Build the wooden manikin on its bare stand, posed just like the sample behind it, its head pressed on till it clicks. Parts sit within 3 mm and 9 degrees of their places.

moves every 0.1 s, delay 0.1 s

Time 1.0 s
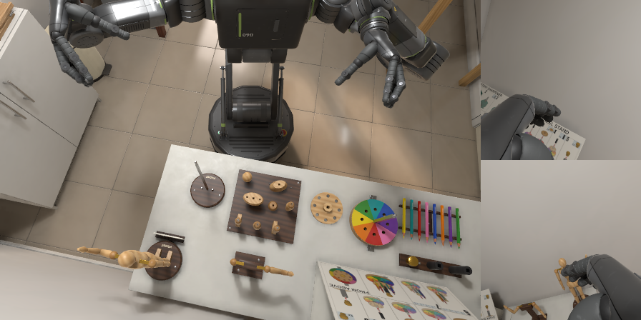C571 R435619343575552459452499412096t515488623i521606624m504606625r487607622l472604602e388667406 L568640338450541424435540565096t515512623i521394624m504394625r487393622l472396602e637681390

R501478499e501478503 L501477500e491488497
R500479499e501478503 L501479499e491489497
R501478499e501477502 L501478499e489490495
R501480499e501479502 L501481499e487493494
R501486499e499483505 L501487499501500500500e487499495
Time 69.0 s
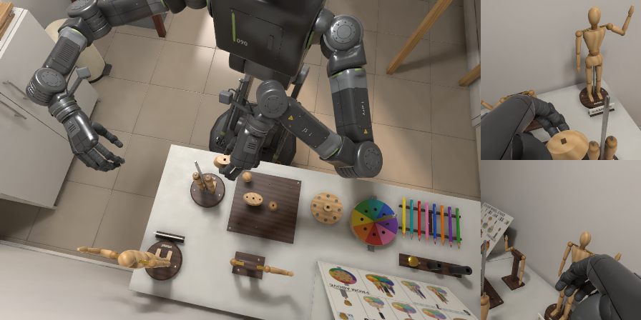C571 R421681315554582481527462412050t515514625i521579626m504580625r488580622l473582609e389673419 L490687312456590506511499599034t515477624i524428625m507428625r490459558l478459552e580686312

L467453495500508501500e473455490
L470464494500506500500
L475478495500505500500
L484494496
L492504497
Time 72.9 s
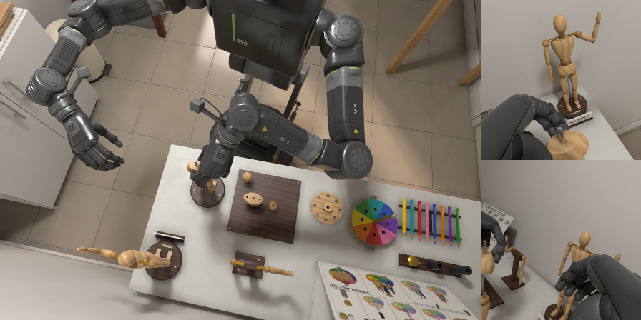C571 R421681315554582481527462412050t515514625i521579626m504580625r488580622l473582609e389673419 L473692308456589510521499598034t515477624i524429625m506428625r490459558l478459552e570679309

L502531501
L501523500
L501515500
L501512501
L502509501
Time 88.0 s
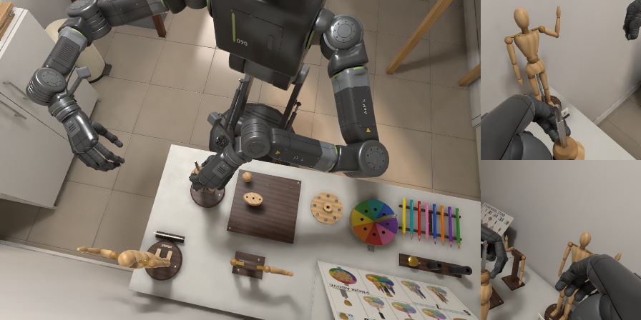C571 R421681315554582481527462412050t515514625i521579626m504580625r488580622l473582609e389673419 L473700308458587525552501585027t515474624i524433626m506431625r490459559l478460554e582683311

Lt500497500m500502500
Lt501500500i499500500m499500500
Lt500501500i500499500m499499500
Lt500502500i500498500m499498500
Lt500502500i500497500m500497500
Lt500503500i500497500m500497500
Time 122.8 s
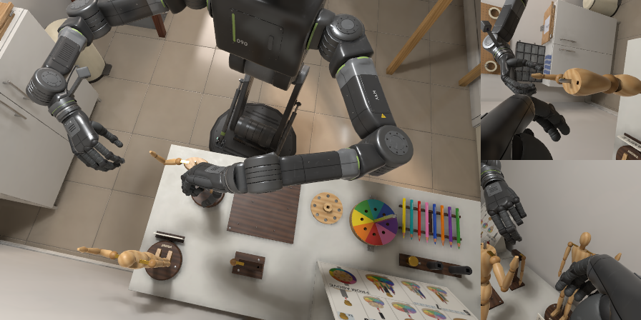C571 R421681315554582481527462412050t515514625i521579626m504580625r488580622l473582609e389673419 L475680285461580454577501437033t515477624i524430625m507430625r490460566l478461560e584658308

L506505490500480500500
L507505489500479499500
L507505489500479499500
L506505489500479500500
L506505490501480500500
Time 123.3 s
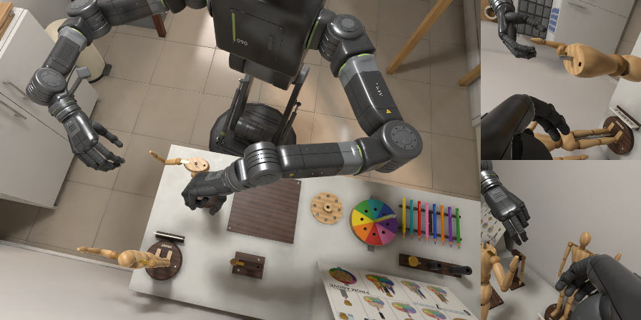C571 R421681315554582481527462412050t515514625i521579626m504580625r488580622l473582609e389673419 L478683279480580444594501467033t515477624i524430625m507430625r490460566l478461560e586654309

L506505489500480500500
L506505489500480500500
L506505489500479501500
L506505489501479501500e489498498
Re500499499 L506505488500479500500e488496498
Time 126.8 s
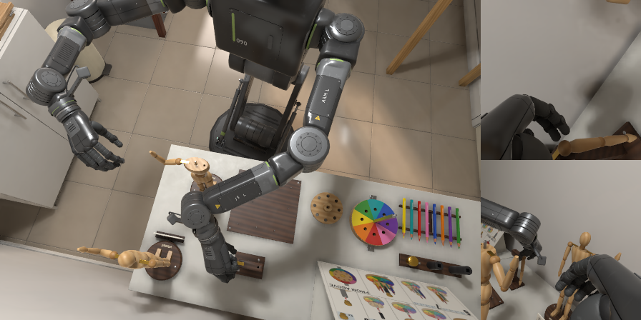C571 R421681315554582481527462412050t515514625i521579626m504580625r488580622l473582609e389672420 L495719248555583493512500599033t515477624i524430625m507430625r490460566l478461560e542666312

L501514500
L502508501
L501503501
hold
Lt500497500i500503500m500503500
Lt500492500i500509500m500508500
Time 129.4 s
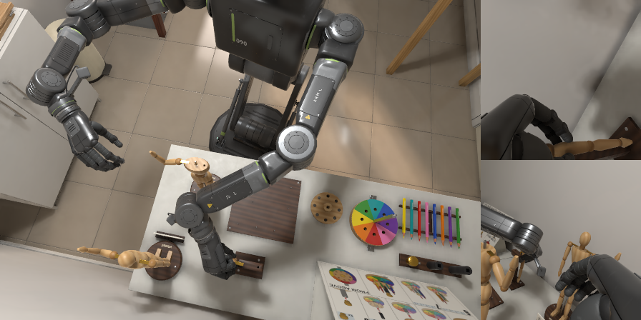C571 R421681315554582481527462412050t515514625i521579626m504580625r488580622l473582609e389672420 L495721248564576491513501599011t515467624i524442626m506440625r490458556l478459551e536668314

Lt501491497i499504498m500506497
hold
L501498501499500498500r500499500
L501497501499500496500m499506498
L500493501499500495500
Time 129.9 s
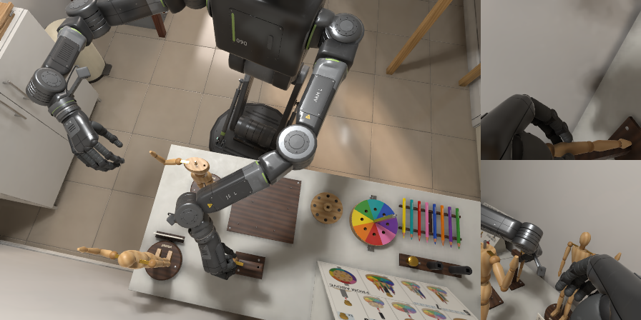C571 R421681315554582481527462412050t515514625i521579626m504580625r488580622l473582609e389672420 L495721248565576491512501599011t515467624i524442625m507440625r490458556l478458551e536669314

L499488501499500497500
L497483502500500502500
L493480503502500508500
L492477503503501512500
L492475503503505512500
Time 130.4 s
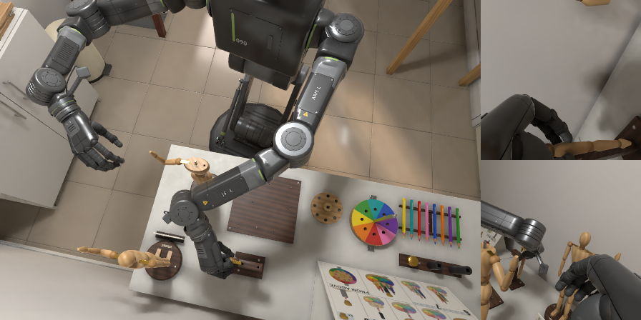C571 R421681315554582481527462412050t515514625i521579626m504580625r488580622l473582609e389672420 L493715249565575491512501599011t515467624i524442625m506441625r490457556l478458551e534666315

L495474503502510509500e524483490
L497473503501515505500t500490497m500506497e527482490
L500474505501519502500i499505499m500507497
L502475509500520501500t500489497
L502478513500521501500
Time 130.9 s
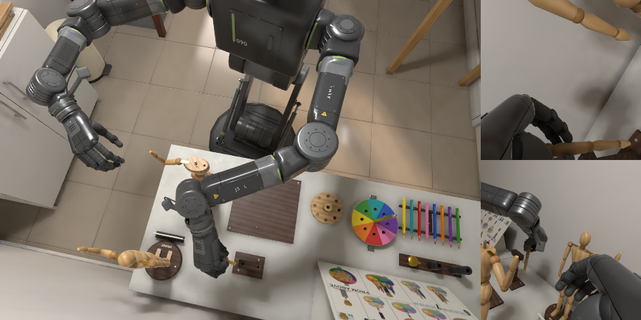C571 R421682315554582481527462412050t515514625i521579626m504580625r488580622l473582609e388673420 L490704250553583483530500595010t515467624i524442625m506441625r490457556l478458551e546658310

L502482514500521501500
L502487514501521501500t500488496
L502491513500520501500t500487496i499505498m500508497
L502493512500520501500
L502494512500520501500t500487496i499506498e526497499
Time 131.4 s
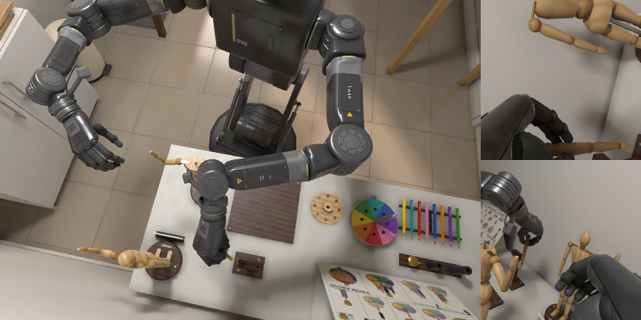C571 R421681315554582481527462412050t515514625i521579626m504580625r488580622l473582609e388673420 L489696255543584466561501579010t515467624i523442625m506441625r490457556l478458551e562655307

L502493513501521501500m499508496
L502493514501521501500
L503494514500520500500
L502494514500520500500
L502494515500521501500
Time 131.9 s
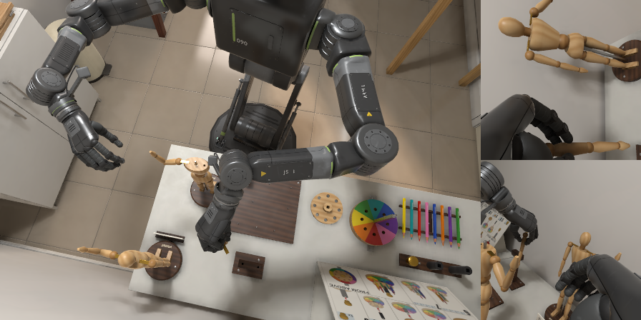C571 R421681315554582481527462412050t515514625i521579626m504580625r488580622l473582609e389672420 L489693261528584453584501554010t515467624i524443625m506441625r490457556l478458551e575654307

L502494515501521501500
L503494516501520501500
L502493516501520501500
L502494516500521501500e518498504
L502494515500521501500
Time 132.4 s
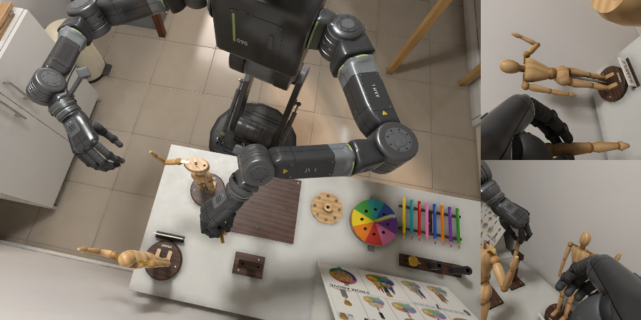C571 R421681315554582481527462412050t515514625i521579626m504580625r488580622l473582609e389672420 L489691268510584447598502522010t515467624i524443625m506441625r490457556l478458551e585655309

L502494515500521501500
L502494515501520501500
L502494516501521500500
L502494515501520500500
L502494515500521501500
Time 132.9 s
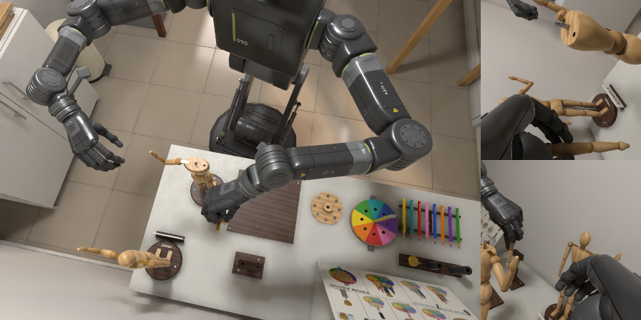C571 R421681315554582481527462412050t515514625i521579626m504580625r488580622l473582609e389672420 L489688275490584447599503487010t515467624i524443625m506441625r490457556l478458551e593655311

L502494515501521501500
L502494515501521500500
L502494514501520500500
L501494514500521500500e498504499
L501494514501521500500e497503499
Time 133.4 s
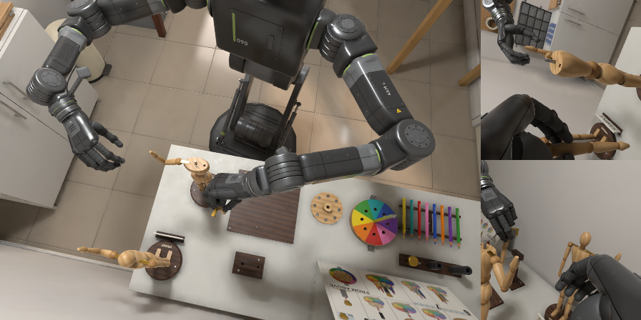C571 R421681315554582481527462412050t515514625i521579626m504580625r488580622l473582609e389672420 L488686282473585454589504454010t515467624i524443625m506441625r490457556l478458551e595658311

L501493514501521500500
L501493515501521500500
L501494515500521500500
L501494514500521500500
L501494514501520500500
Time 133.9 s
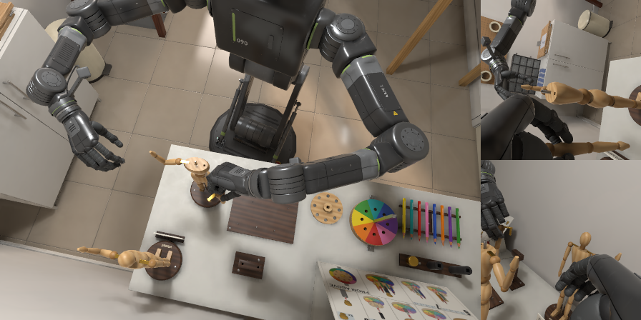C571 R421681315554582481527462412050t515514625i521579626m504580625r488580622l473582609e389672420 L488683289459585467567504426010t515467624i524443625m506441625r490457556l478458551e592660310

L500494514501520500500
L500494514501521500500e484499496
L500494514501521500500
L501494514501521500500
L500494514501520500500
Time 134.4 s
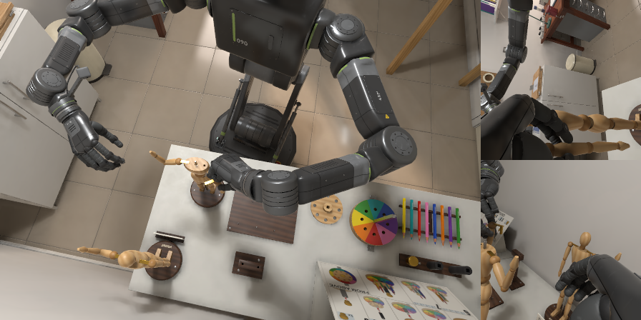C571 R421681315554582481527462412050t515514625i521579626m504580625r488580622l473582609e389672420 L488681296450585484538506408010t515467624i524443625m506441625r490457556l478458551e586660309

L500494513500520500500
L500495513500520500500
L500496511500519500500
L499498509501517500500e479496498
L498502508501513499500
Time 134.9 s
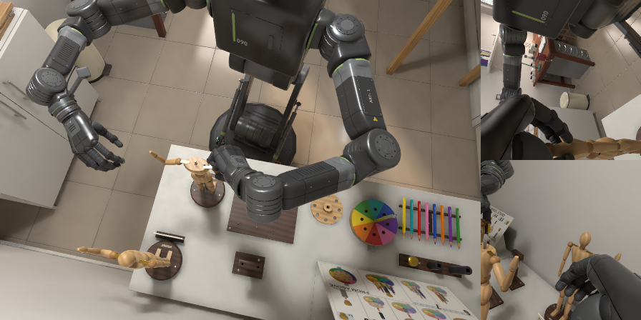C571 R421681315554582481527462412050t515514625i521579626m504580625r488580622l473582609e389672420 L487678303447585502505506400010t515467624i524443625m506441625r490457556l478458551e576661307

L497508507
L497510506
hold
hold
hold
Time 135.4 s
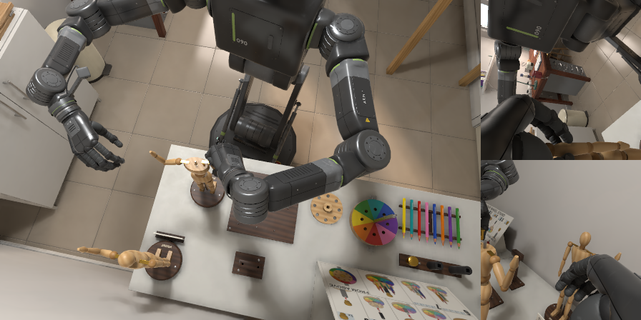C571 R421682315554582481527462412050t515514625i521579626m504580625r488580622l473582609e389672420 L486681306449585509494507400010t515467624i524443625m506441625r490457556l478458551e572661307

L501499500499503500500
L500500500499505499500
L500502500499505499500
L500503500499503499500t499487496m500508496
L501502500499502499500
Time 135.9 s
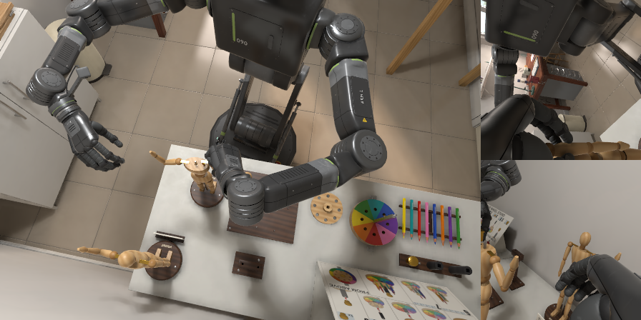C571 R421681315554582481527462412050t515514625i521579626m504580625r488580622l473582609e389672420 L485682306450586511489506401010t515467624i524443625m506441625r490457556l478458551e570661307

hold
hold
hold
L501499501501499500500
L501499501502498500500
L502500501502498500500
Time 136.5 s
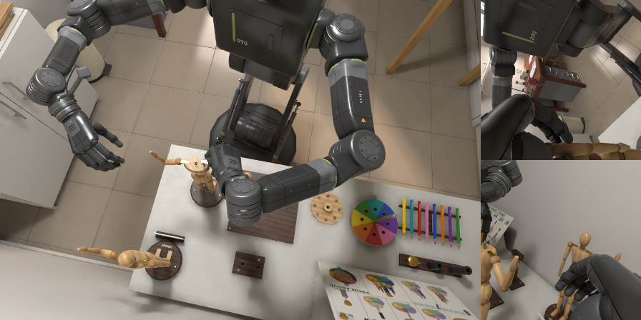C571 R421681315554582481527462412050t515514625i521579626m504580625r488580622l473582609e389672420 L485683306451586511488506401010t514467624i524443625m506441625r490457556l478458551e569661307

L502500501501498500500
hold
L501500501
L501502501
L501503501
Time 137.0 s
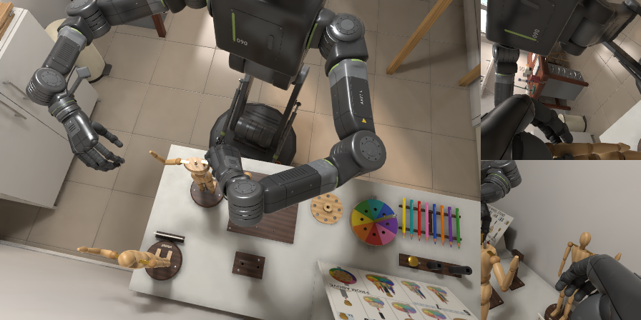C571 R421681315554582481527462412050t515514625i521579626m504580625r488580622l473582609e389672420 L485683306451586512490508401010t514467624i524443625m506441625r490457556l478458551e569661307

L502503500
L502502500
L502502501
L501503501
L501503501
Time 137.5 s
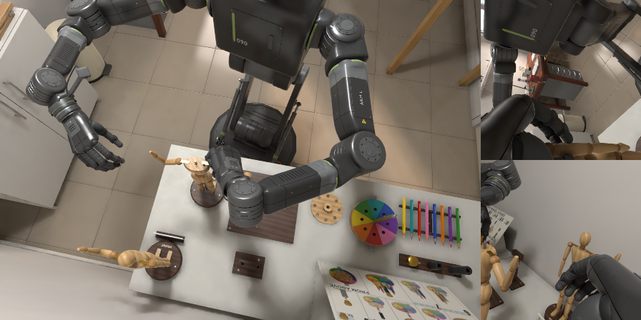C571 R421681315554582481527462412050t515514625i521579626m504580625r488580622l473582609e389672420 L485685306451586512490508401010t514467624i524443625m506441625r490457556l478458551e570662307

L501503501
hold
hold
hold
L501498500500500497500
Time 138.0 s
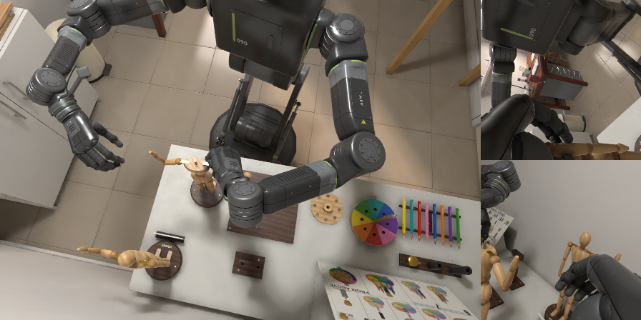C571 R421681315554582481527462412050t515514625i521579626m504580625r488580622l473582609e389672420 L485686306451586512491508401010t514467624i524443625m506441625r490457556l478458551e570663307

L501498500500500495500
L501499500499500495500
L501501501499501497500t501490497i499504498m500506497
Lt500497499i500501499m500502499
L502500501500500499500t500501500i500499500m500499500
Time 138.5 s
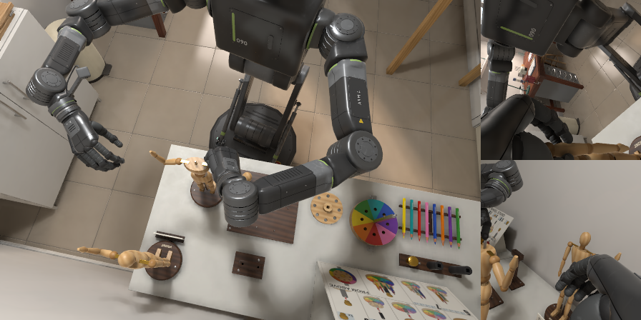C571 R421681315554582481527462412050t515514625i521579626m504580625r488580622l473582609e389672420 L485687306456589511490508401010t514467624i524443625m506441625r490457556l478458551e568662307

L502499500t500501500i500499500m500499500
Lt500502500i500498500m500498500
Lt500502500i500497500m500498500
Lt500506500i500492500m500494500r500501501l500501501
Lt501508500i500489500m500491500r500500503
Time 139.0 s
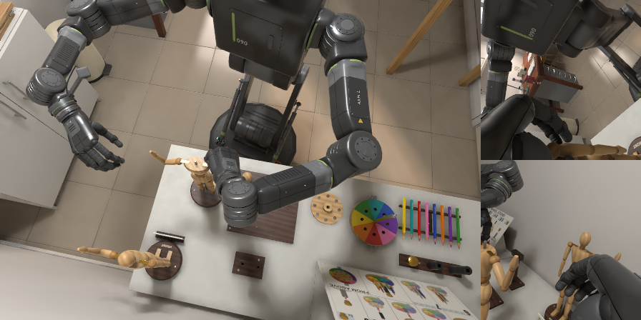C571 R421681315554582481527462412050t515514625i521579626m504580625r488580622l473582609e389672420 L486687306457590511491508401016t514470624i524440625m506438625r490457556l478458551e567662307

Lt501506500r500501504l501502505
Lr500503504l501501504
Lr500502506l500500505
Ll500501504
L502498501r500500504l501501504
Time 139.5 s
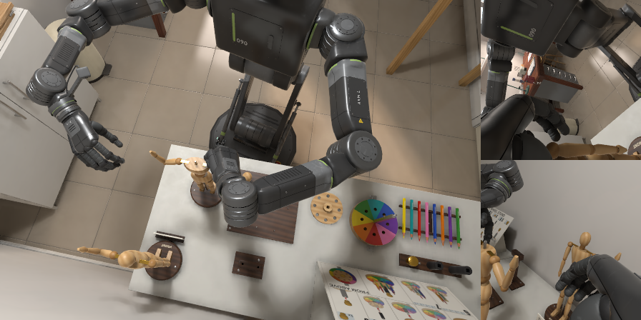C571 R421681315554582481527462412050t515514625i521579626m504580625r488580622l473582609e389672420 L486687306457590511491508401032t515477624i524430625m506429625r490460563l478460556e567662307

L504491500
L506482500r500500502e503489500
L508470500r500500501
L506466502
L493474510
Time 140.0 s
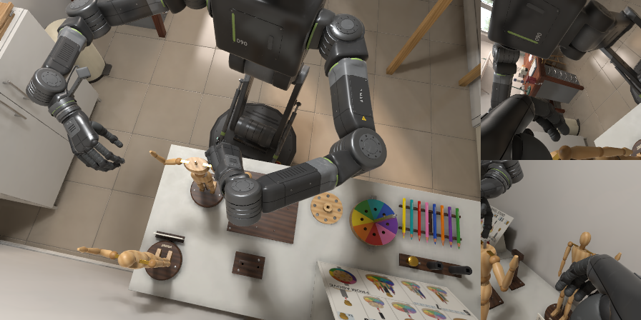C571 R421681315554582481527462412050t515514625i521579626m504580625r488580622l473582609e389672420 L488679305457590511491508401032t515477624i524430625m506429625r490460566l479461560e568658307

L480487519
L476498521e484496501
L481502516e488499501
L490507509e492502500
L497510504
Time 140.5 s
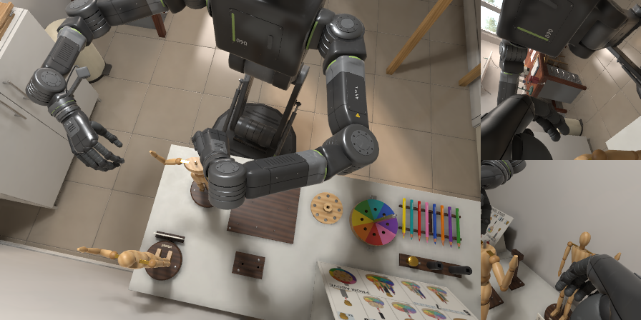C571 R420681315554582481527462412050t515514625i521579626m504580625r488580622l473582609e389672420 L479675313457590511491508401032t515477624i524430625m506429625r490460566l479461560e563655307

L502511501
L502510500
L502507500
hold
hold
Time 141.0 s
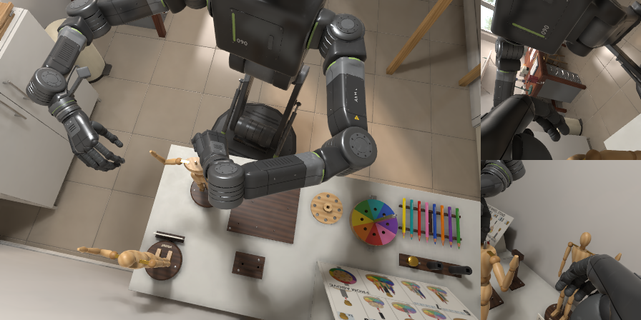C571 R421681315554582481527462412050t515514625i521579626m504580625r488580622l473582609e389672420 L479679313457589511491508401032t514476624i524430625m506429625r490460566l479461560e563658307

Lt502501501
hold
L500497501t503502501
L500489501
L501484502501498499500t503508500i500494500m500494500
L504485505501493498500t500507500i500493500
L506495508502488497500t499505500
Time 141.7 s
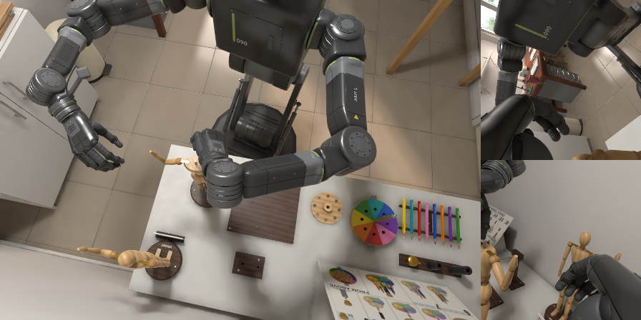C571 R421682315554582481527462412050t515514625i521579626m504580625r488580622l473582609e389672420 L478676313457590511492508401035t516479625i524429625m506428625r490460566l479461560e562656307

L507504510502484496500t499501500e521499499
L507511510502482495500
L507513511502481495500
L507514511503480495500
L506515510503480495500
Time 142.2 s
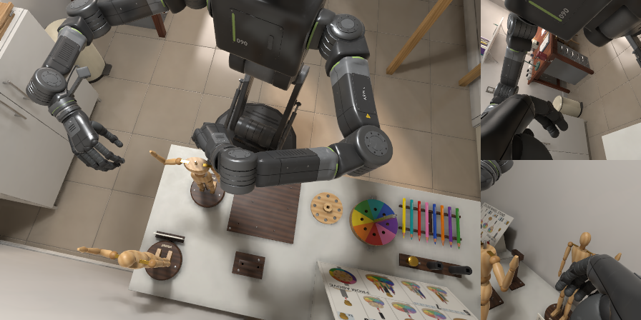C571 R421681315554582481527462412050t515514625i521579626m504580625r488580622l473582609e389672420 L481678317462592503518510402045t516483625i524423625m506423625r490460566l479461560e572656307

L506515510503481495500
L506515510502482495500
L507515511502481495500e520498503
L506515511502481495500e518496503
L506514510502481495500e515496503
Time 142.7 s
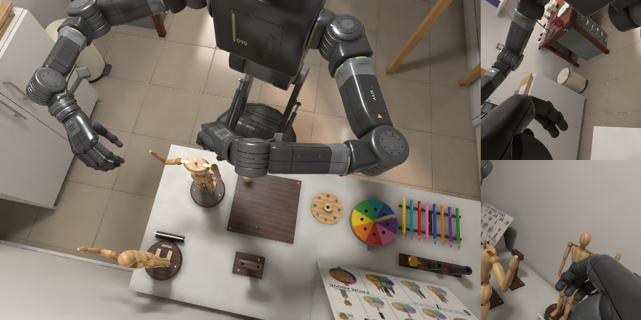C571 R421681315554582481527462412050t515514625i521579626m504580625r488580622l473582609e389672420 L484686321471596496549511414045t516483625i524423625m506423625r490460566l479461560e582658308

L506514509502481495500e514497503
L506513508502481495500e513496503
L507514507503481495500e510495503
L506514506503481495500e510492503
L506512505502481495500e508491503
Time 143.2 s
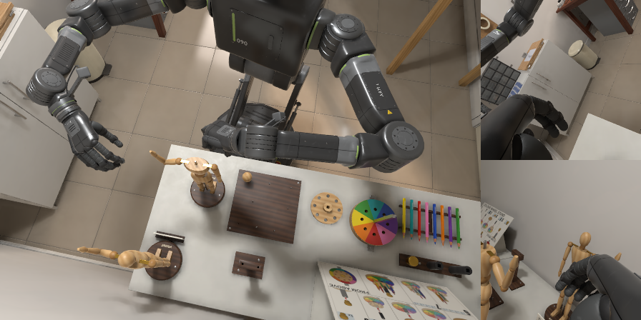C571 R421682315554582481527462412050t515514625i521579626m504580625r488580622l473582609e389672419 L487694325482598492575508434045t516483625i524423625m506423625r490460566l479461560e588655309

L506513505502481495500
L508515505504481496500
L509517503505481497500
L510517501505481498500
L510517499505481499500
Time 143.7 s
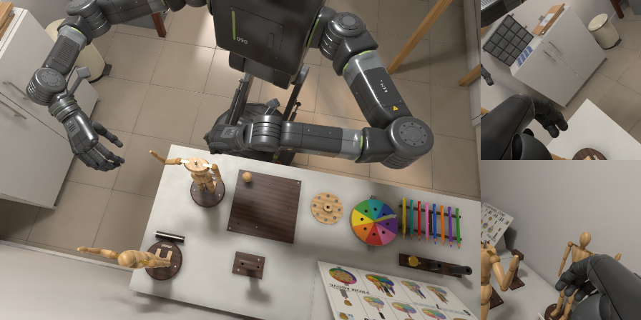C571 R421682315554582481527462412050t515514625i521579626m504580625r488580622l473582609e389672420 L490701327492599493592505461045t516483625i524423625m506423625r490460566l479461560e593653311

L510516498505481499500
L510516497505481499500e510502503
L510515495505481499500
L510515494506481498500
L510512494505481498500
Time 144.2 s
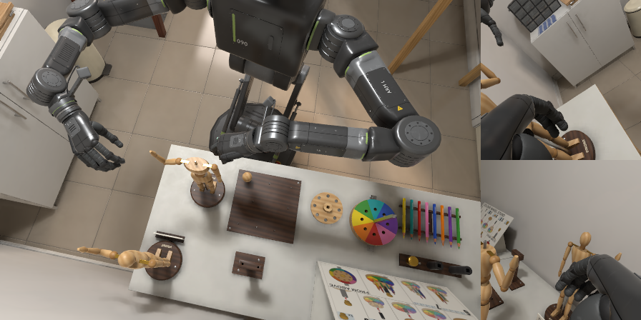C571 R421682315554582481527462412050t515514625i521579626m504580625r488580622l473582609e388673419 L494710326495600500600505493045t516483625i524423625m506423625r490460566l479461560e598655312

L511516495505481499500
L511516495505481500500
L511516495506481501500
L511515494505481501500
L511516494505480502500
